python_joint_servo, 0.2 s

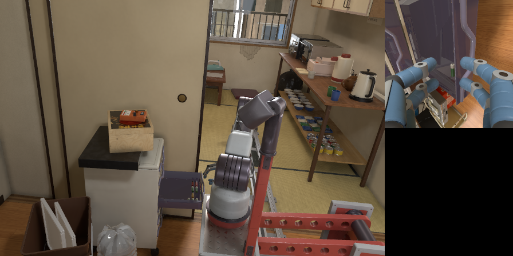R joints 100 69 89 55 59 30, 397 -545 459, 73 13 -67, -67 -1 -74, 34, tips 18 -25 146, 18 25 146, -18 25 146, -18 -25 146. Torso joints 168. Base. Camera 428 1014 1469, 5 -91 -41, -99 -8 7
arm.servo_j([1.750, 1.212, 1.550, 0.962, 1.022, 0.525])
arm.gripper.move(0.034)
arm.move_thumb(0.018, -0.025, 0.146)
arm.move_index(0.018, 0.025, 0.146)
arm.move_middle(-0.018, 0.025, 0.146)
arm.move_ring(-0.018, -0.025, 0.146)
torso.move(0.168)
base.move(0.000, 0.000, 0.000)

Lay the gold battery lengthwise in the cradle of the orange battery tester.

arm.servo_j([1.676, 1.162, 1.542, 0.789, 0.962, 0.762])
arm.move_index(0.018, 0.024, 0.146)
